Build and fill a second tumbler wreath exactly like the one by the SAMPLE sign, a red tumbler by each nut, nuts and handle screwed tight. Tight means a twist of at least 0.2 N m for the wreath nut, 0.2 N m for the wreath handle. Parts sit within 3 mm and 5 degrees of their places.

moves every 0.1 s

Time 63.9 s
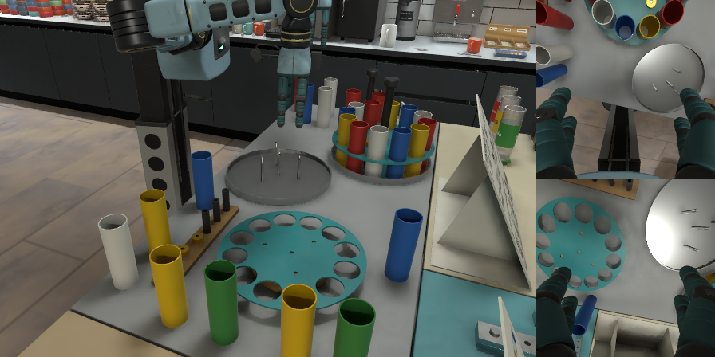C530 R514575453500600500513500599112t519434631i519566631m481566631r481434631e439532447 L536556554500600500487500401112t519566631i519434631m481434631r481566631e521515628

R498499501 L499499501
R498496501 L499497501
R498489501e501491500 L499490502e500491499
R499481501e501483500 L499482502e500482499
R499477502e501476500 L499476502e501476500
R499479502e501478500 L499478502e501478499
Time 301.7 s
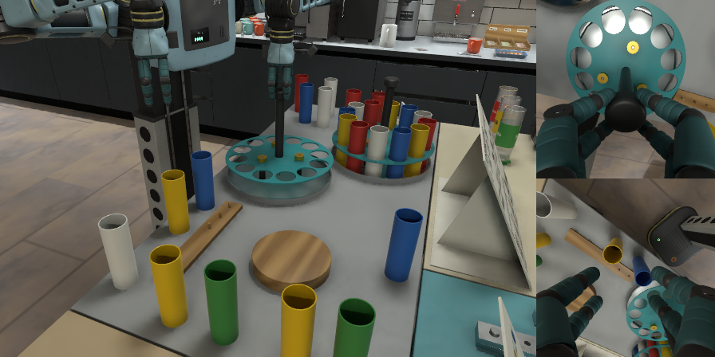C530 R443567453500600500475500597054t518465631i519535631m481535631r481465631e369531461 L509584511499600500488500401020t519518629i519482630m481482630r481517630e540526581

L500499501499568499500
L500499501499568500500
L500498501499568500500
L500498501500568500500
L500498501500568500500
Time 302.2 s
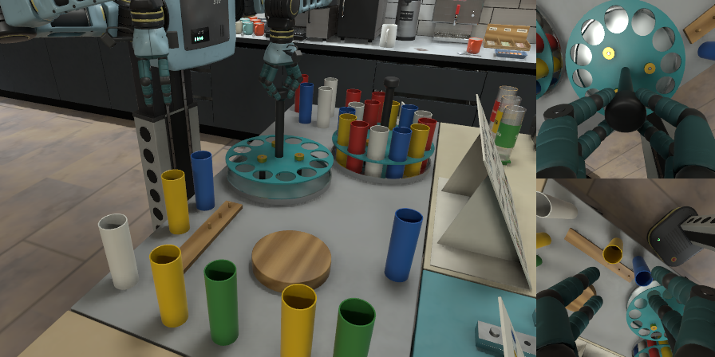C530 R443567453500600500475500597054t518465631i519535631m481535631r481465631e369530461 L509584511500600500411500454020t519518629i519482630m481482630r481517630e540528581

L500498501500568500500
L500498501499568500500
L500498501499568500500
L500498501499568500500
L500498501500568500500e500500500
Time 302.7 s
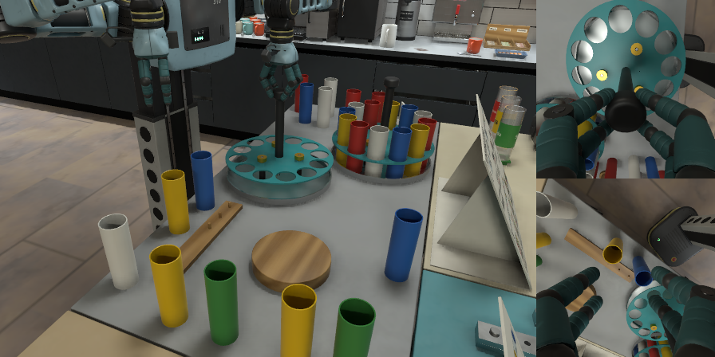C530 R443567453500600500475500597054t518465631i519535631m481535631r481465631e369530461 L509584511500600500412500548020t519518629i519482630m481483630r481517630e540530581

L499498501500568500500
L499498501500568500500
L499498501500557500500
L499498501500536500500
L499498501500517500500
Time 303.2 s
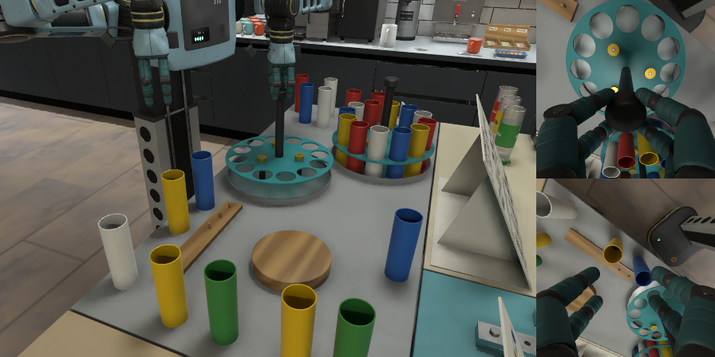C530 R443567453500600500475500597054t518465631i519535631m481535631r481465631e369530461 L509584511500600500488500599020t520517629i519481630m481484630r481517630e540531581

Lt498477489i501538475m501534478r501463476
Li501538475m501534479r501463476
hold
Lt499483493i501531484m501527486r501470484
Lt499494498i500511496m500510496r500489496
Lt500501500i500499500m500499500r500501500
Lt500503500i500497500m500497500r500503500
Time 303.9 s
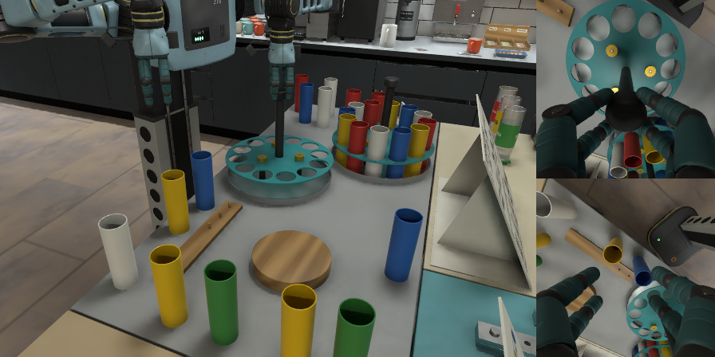C530 R443567453500600500475500597054t518465631i519535631m481535631r481465631e369530462 L509584511500600500492500600023t521519630i519479631m481482630r481520631e540531580

Lt500505500i500496500m500495500r500504500
Lt499516501i500485500m500483500r500515500
Lt498518501m500481500r500517500
L500500502t498510501i500490500m500486500r500513500
Lm500495500r500505500
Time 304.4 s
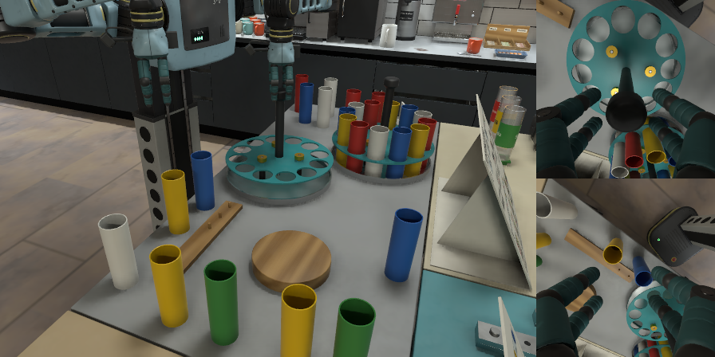C530 R443567453500600500475500597054t518465631i519535631m481535631r481465631e369530461 L509584510500600500493500600054t519536631i519466631m481465630r481535631e540531580

Lm500500501r500500501
L500498502r500499500
L500491502
L500481502
L500472501
L501466505500499500500
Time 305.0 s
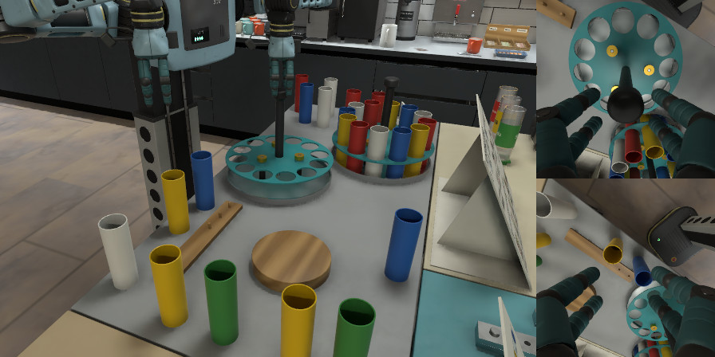C530 R443567453500600500475500597054t518465631i519535631m481535631r481465631e369530461 L509579511500600500493500600054t518535631i519465631m481465631r481535631e540529581

L509467521500492500500
L518472542500483500500
L527483560500475500500
L531496569500471501500
L532509572501468501500
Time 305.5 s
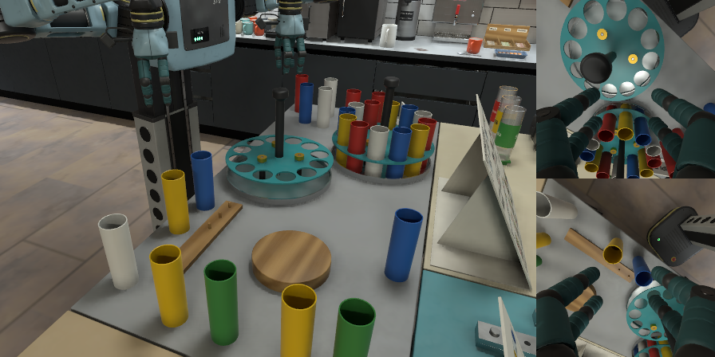C530 R443567453500600501475499597054t518465631i519535631m481535631r481465631e369530461 L514570523501600499474501597054t518535631i519465631m481465631r481535631e546526597

L531518571501467501500e509510576
L531524569502465500500e502511577
L530526568502464500500
L530527569502463500500
L530527569501461501500
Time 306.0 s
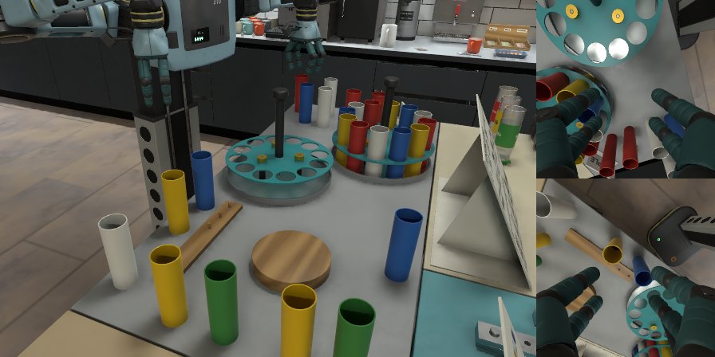C530 R443567453500600500475500597054t518465631i519535631m481535631r481465631e369530461 L528578555500600499429501570054t518535631i519465631m481465631r481535631e545531629

L530527569501460501500
L530528569501459500500
L530528569501458500500
L530529568501457500500
L530529568501457500500
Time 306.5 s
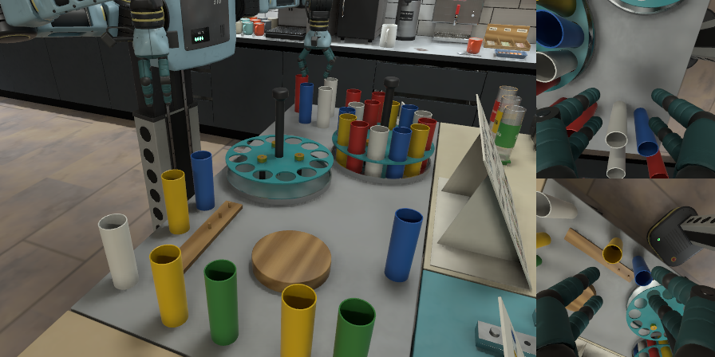C530 R443567453500600500475500597054t518465631i519535631m481535631r481465631e369530461 L540590583500600499402500519054t518535631i519465631m481465631r481535631e529537659

L529529567501457500500
L527527562502461500500
L523524555501465500500
Re499500500 L518519543501472499500e473502516
L513514533501479499500
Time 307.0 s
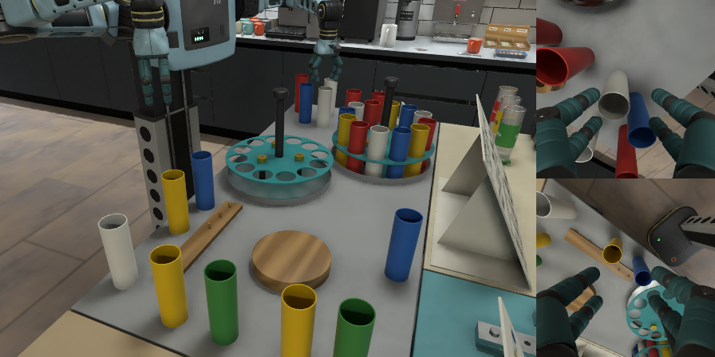C530 R443567453500600500475500597054t518465631i519535631m481535631r481465631e370531461 L551600607499600499406499466054t518535631i519465631m481465631r481535631e512537672

L508508520501488499500
hold
hold
hold
hold
hold
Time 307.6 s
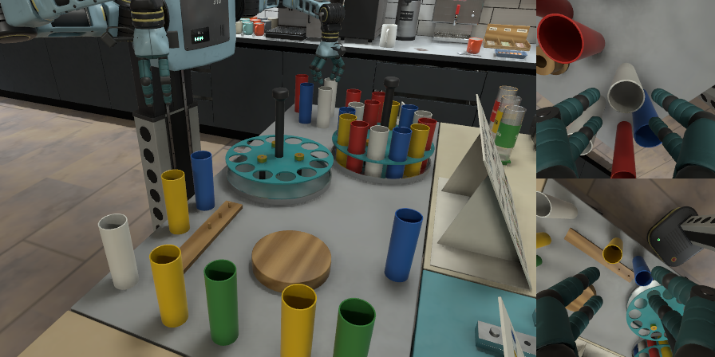C530 R443567453500600500475500597054t518465631i519535631m481535631r481465631e370530461 L553603612500600500410500456054t518535631i519465631m481465631r481535631e509538674

hold
L498499500
hold
L499500500500499500500
L499500500
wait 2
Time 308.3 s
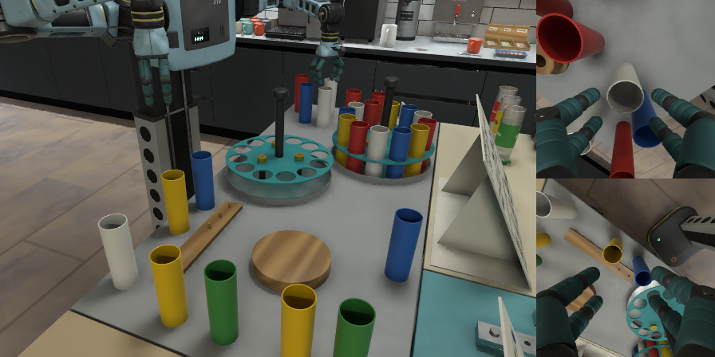C530 R443567453500600500475500597054t518465631i519535631m481535631r481465631e370530461 L552603611500600500410500456054t518535631i519465631m481465631r481535631e509538674

L499510501
L499519501
L499523501
L499521501
L499522501
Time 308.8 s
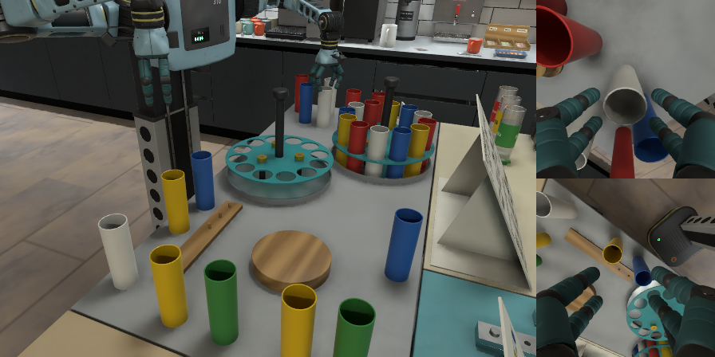C530 R443567453500600500475500597054t518465631i519535631m481535631r481465631e370530461 L552610611500600500410500456054t518535631i519465631m481465631r481535631e510538673

L499525501
L499524501
L499518500
L499510500
hold
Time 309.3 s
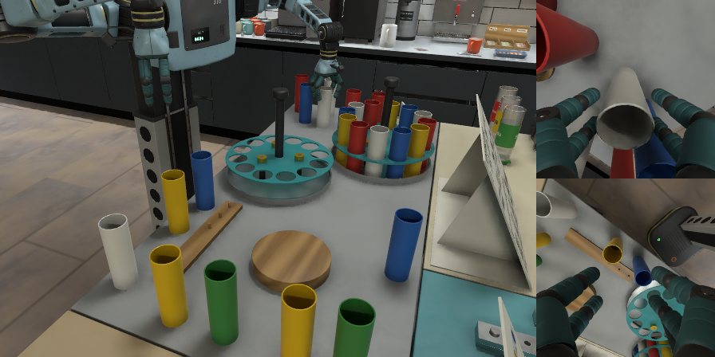C530 R443567453500600500475500597054t518465631i519535631m481535631r481465631e370530461 L552618611500600500410500456054t518535631i519465631m481465631r481535631e513538672

L499501501
hold
L499500501
hold
Lt500488500i500512500m500512500r500488500
hold
Lt500497499i500506499m500506499r500494499
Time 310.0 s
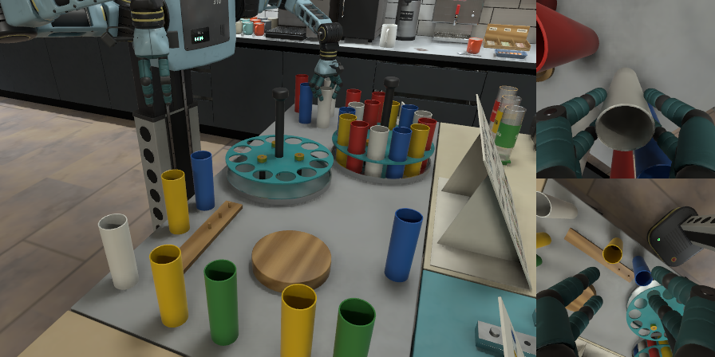C530 R443567453500600500475500597054t518465631i519535631m481535631r481465631e370530461 L552618612500600500410500456037t518526631i519473631m481473631r481527631e512538672

Lt500488496i500519494m500519494r500481494
Lt500480493i500530488m500530488r500470488
Lt500481494i500527490m500527490r500473490
L499494500t500483495
L499484500t500485495i500525491m500525491r500476491
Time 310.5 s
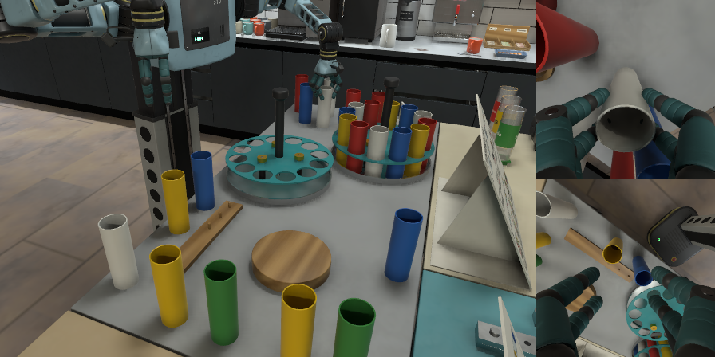C530 R443567453500600500475500597054t518465631i519535631m481535631r481465631e370530461 L552617612500600500410500456032t519524630i519475630m481475630r481524630e512538672

L499471501t500486496i500524492m500524492r500477492
L499461501i500523492m500523492r500478492
L498452493500501500500i500524492r500476492
L496442480500502500500t499484495i500526490m500526490r500474490
L494435468500503500500t499483495i500528489m500528489r500472489
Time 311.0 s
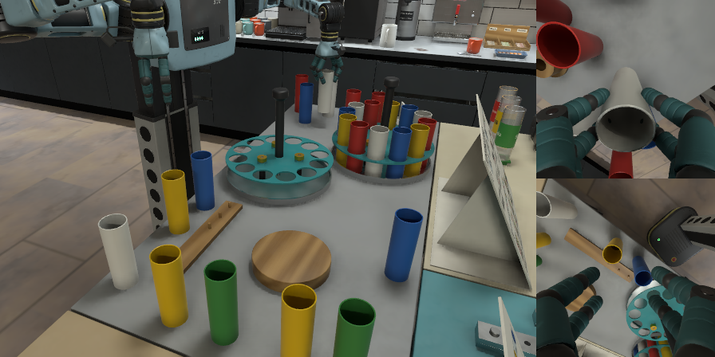C530 R443567453500600500475500597054t518465631i519535631m481535631r481465631e370530461 L552599608500600500410500457031t520524630i519476630m481476630r481525630e510537673

L493430461500504500500t499483494i500529488m500529488r500471488
L491438453500504501500i500528489m500528489r500472489
L489452444500505501500t499484495i500527489m500527489
Re500500501 L487470434500505501500i500526490r500473490e553491450
L486485426500504500500
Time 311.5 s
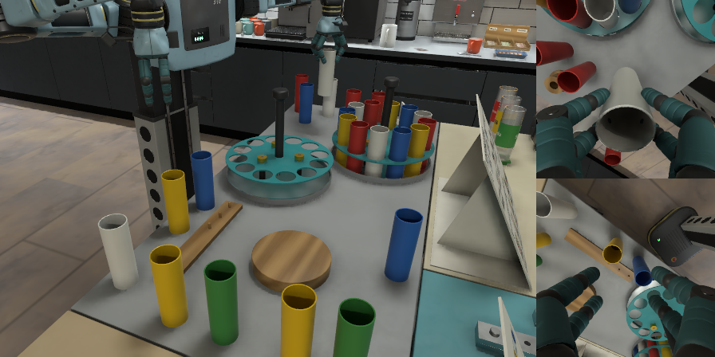C530 R443567453500600500475500597054t518465631i519535631m481535631r481465631e370530461 L549578586500600500407500463031t520523630i519476630m481476630r481525630e527536661

L486493421500503500500t499485495i501526490m501526490r501473490
L485498419i501526490m501526490r501473490
L484499418i501526490m501526490r501474490
L483500419499499500500i501525490m501526490r501474490
L484500419499498500500e518493420
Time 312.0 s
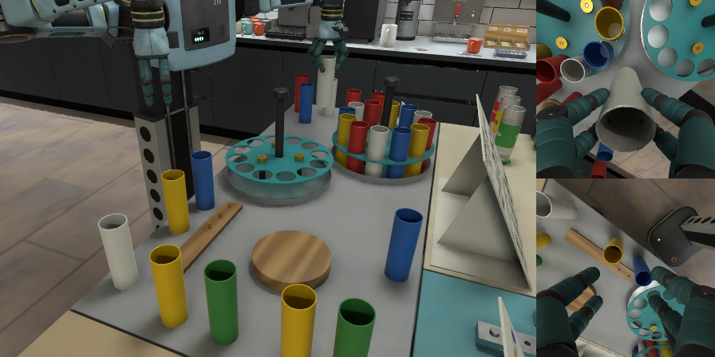C530 R443567453500600500475500597054t518465631i519535631m481535631r481465631e369530461 L544577553499600501407500464031t520523630i519476630m481476631r481525630e545532632

Re500500500 L484500419498496499500e509491418
L485510423498495499500
L486528431498495499500
L489543443498495500500
L491548453498495500500i501525490m501525490r501474490
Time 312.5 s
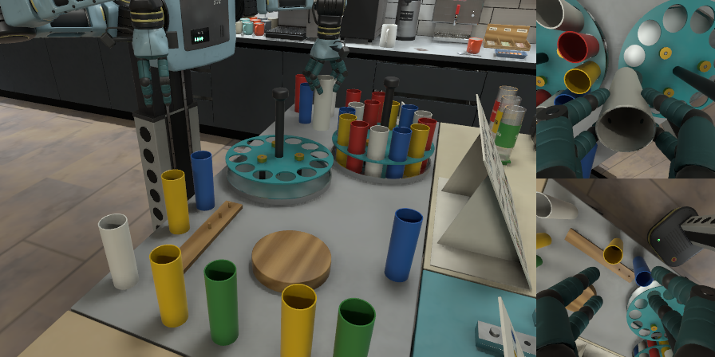C530 R443567452500600500475500597054t518465631i519535631m481535631r481465631e369530461 L540584525500600501409500458031t520523630i519476630m481476631r481525630e547532601

L494544465498496499500i501525490m501525490r501474490
L495536476498497499500i501525490m501525490r501474490
L497525486i501525490m501526490r501474490
L498514494i501526490m501526490r501474490
Li501526490m501526490r501474490
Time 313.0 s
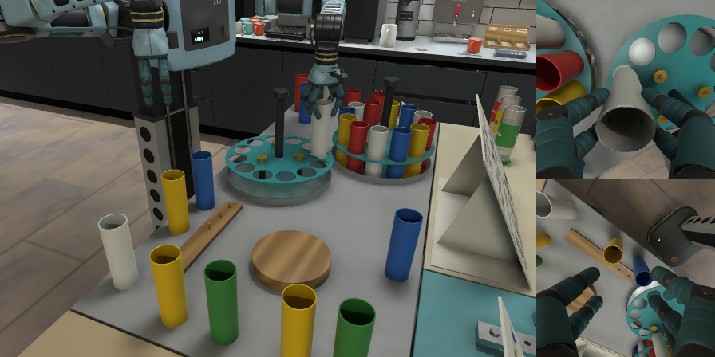C530 R443567453500600500475500597054t518465631i519535631m481535631r481465631e369530462 L538599514500600500411500455031t520523630i519476630m481476630r481525630e545538591

Li502525490m502525490r502474490
Li502525490m502525490r502474490
Li502525490m502525490r502474490
Li502526490m502526490r502474490
Li502526490m502526490r502474490
Li502526490m502526490r502474490
L501499502t498485496i502525490m502525490r502474490
Li502525490m502525490r502474490
Li502525490m502526490r502474490
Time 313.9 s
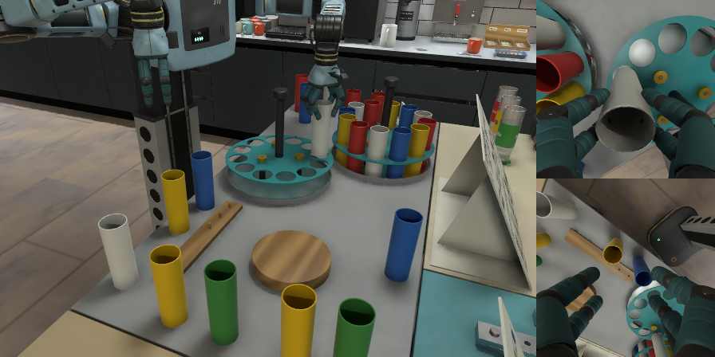C530 R443567453500600500475500597054t518465631i519535631m481535631r481465631e369530462 L538599514500600500411500455031t519524630i519476630m481476630r481525630e545539591

Lt499485495i502525490m502526490r502474490
Li502525490m502525490r502474490
Li502525490m502525490r502474490
Li502525490m502525490r502474490
L500501502i502525490m502526490r502474490
L501502502i502525490m502526490r502474490
L501506502i502525490m502526490r502474490
L500511502i502525490m502526490r502474490
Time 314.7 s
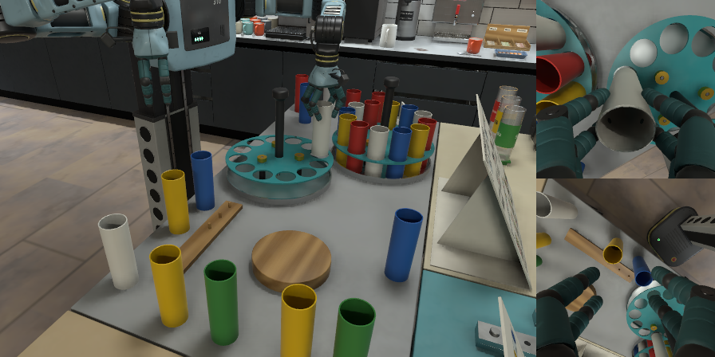C530 R443567453500600500475500597054t518465631i519535631m481535631r481465631e369530462 L539600515500600500411500455031t519524630i519476630m481476631r481525630e545539591

L499520502i502525490m502526490r502474490
L499528502i502525490m502525490r502474490
L499534502i502525490m502525490r502474490
L500535501i502525490m502526490r502474490
L500530502i502525490m502526490r502474490
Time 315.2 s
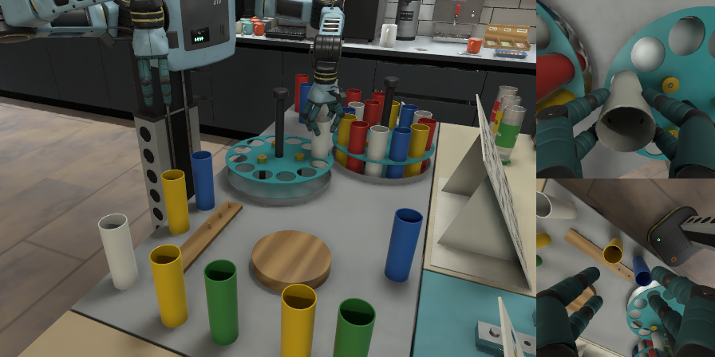C530 R443567453500600500475500597054t518465631i519535631m481535631r481465631e369530462 L539611515500600500411500455031t519524630i519476630m481476631r481525630e544544590

L500521502i502525490m502526490r502474490
L499511502i502525490m502526490r502474490
Li502525490m502526490r502474490
Li503525490m503525490r503474490
L500500501i503525490m503525490r503474490
Li503525490m503526490r503474490
Li503525490m503526490r503474490
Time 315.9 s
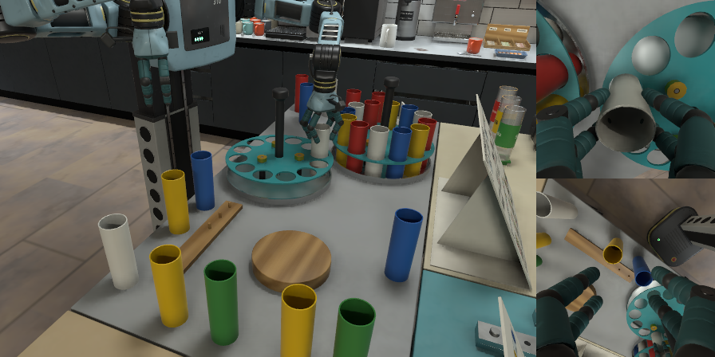C530 R443567453500600500475500597054t518465631i519535631m481535631r481465631e369530462 L539617515500600500411500455031t519524630i519476630m481476630r481525630e544547590

Lt499492498i501513496m501513496r501486496
Lt500499500i500499500m500499500r500499500
Lt500502500i500498500m500498500r500502500
Lt500504500i500497500m500497500r500504500
Lt500509500i500492500m500492500r500509500
Lt500510500i500491500m500491500r500510500
Lt500507500i500494500m500494500r500506500
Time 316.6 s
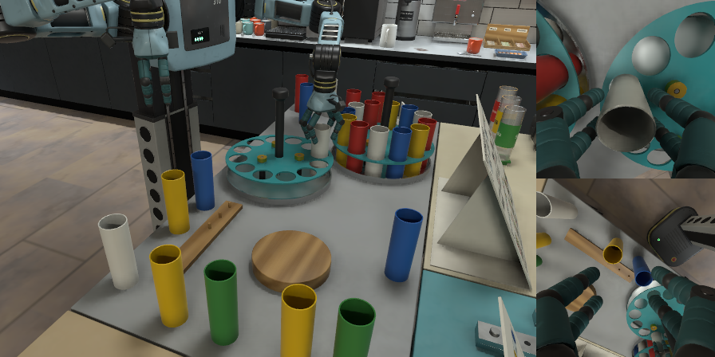C530 R443567453500600500475500597054t518465631i519535631m481535631r481465631e369530461 L539617515500600500411500455048t519533630i519468630m481467631r481533631e544547590

Lt500502500
L499493502t499500501i500499501
L499481502r500500501
L500467502
L500456501
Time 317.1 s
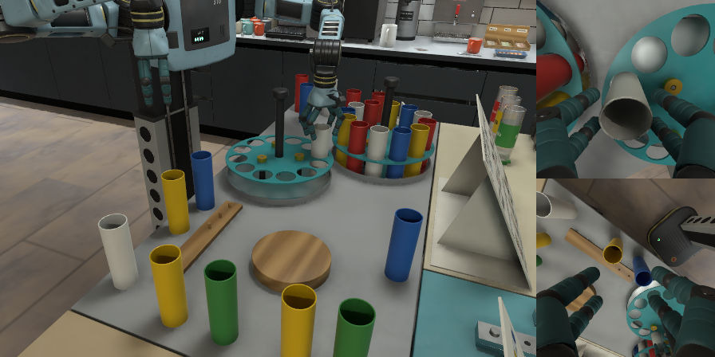C530 R443567453500600500475500597054t518465631i519535631m481535631r481465631e369530462 L539612515500600500411500455054t518535631i519465631m481465631r481535631e545545591

L507453510
L519457527501501500500
L533467544501502500500
L542478556501503501500
L547487562
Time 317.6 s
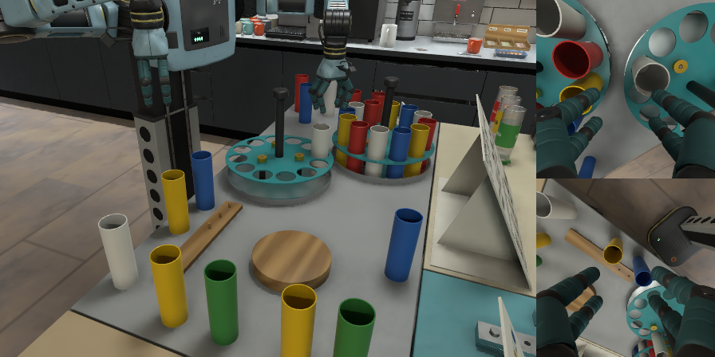C530 R443567453500600500475500597054t518465631i519535631m481535631r481465631e369530461 L547596526501600500410500456054t518535631i519465631m481465631r481535631e548538603

L547493563
L547496564e498496557
L547497564e495495554
L548499564
L548501563501499499500
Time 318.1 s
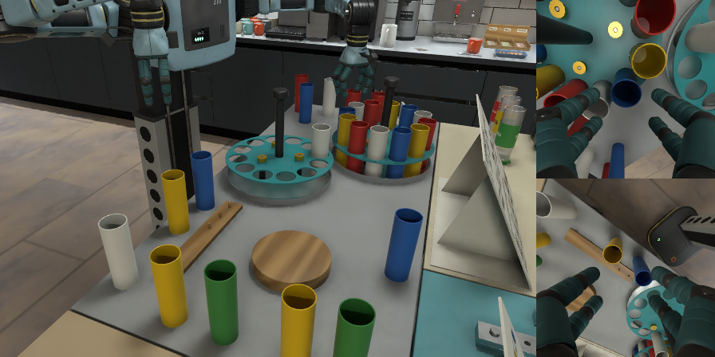C530 R443567453500600500475500597054t518465631i519535631m481535631r481465631e369530462 L566594552500600499410499457054t518535631i519465631m481465631r481535631e547536626

L548505564
L547507563500498500500
L547509563500497500500
L546512562500496500500
L544514558501496499500
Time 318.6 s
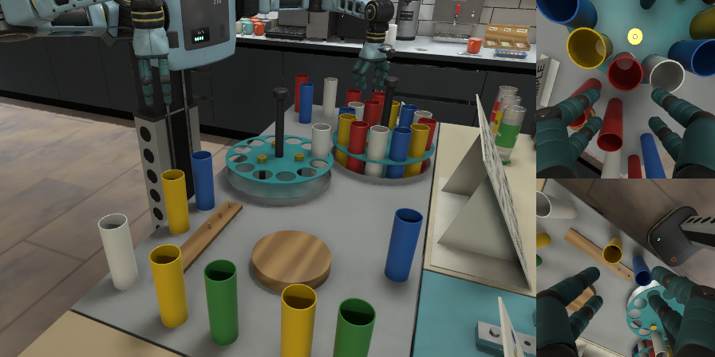C530 R443567453500600500475500597054t518465631i519535631m481535631r481465631e369530462 L585597578499600499411499454054t518535631i519465631m481465631r481535631e542538641

L539515552501497499500
L532513543501498499500
L524510534501498499500
L516506523
L508503513
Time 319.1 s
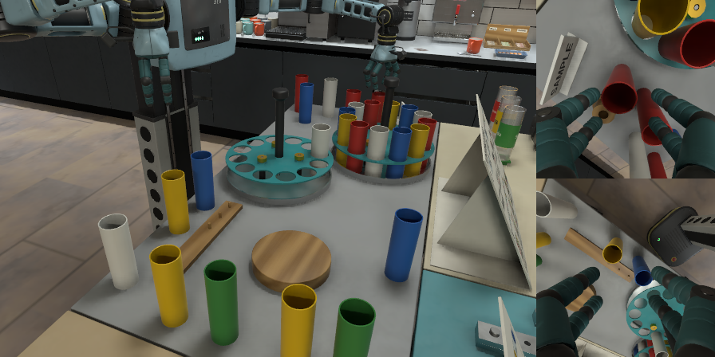C530 R443567453500600500475500597054t518465631i519535631m481535631r481465631e369530462 L597602595499600500413499452054t518535631i519465631m481465631r481535631e540539645

hold
hold
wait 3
L499499500
L498499499
hold
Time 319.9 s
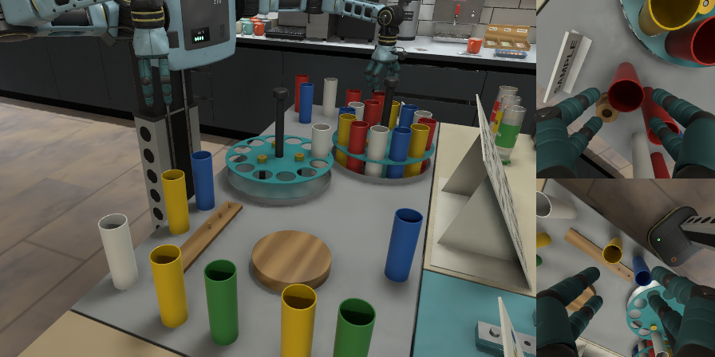C530 R443567453500600500475500597054t518465631i519535631m481535631r481465631e369530461 L599602597500600500413500451054t518535631i519465631m481465631r481535631e540540645

hold
hold
hold
L500510501
L500520501
L499524501
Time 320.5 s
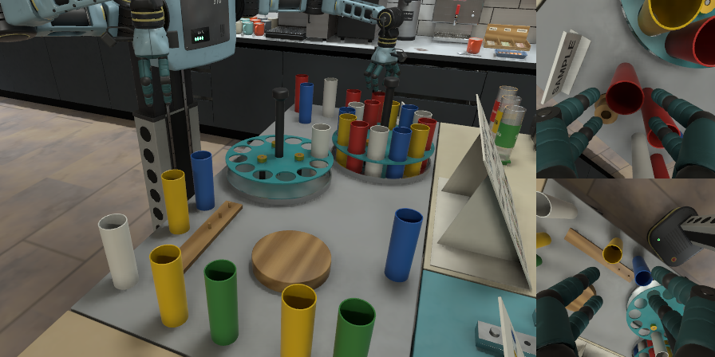C530 R443567453500600500475500597054t518465631i519535631m481535631r481465631e369530461 L599604597500600500413500451054t518535631i519465631m481465631r481535631e540540644

L499521501
L499521501
L499524501
L499524500
L499519500e502503495
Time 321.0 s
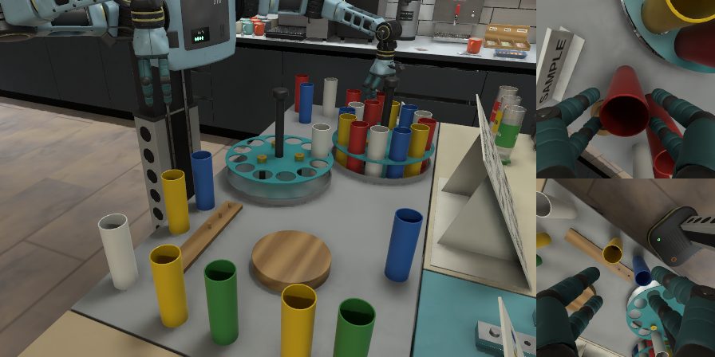C530 R443567453500600500475500597054t518465631i519535631m481535631r481465631e369530462 L599615597500600500413500451054t518535631i519465631m481465631r481535631e540543643

Re500500500 L499511501e501500497
hold
hold
L499499500499500500500
hold
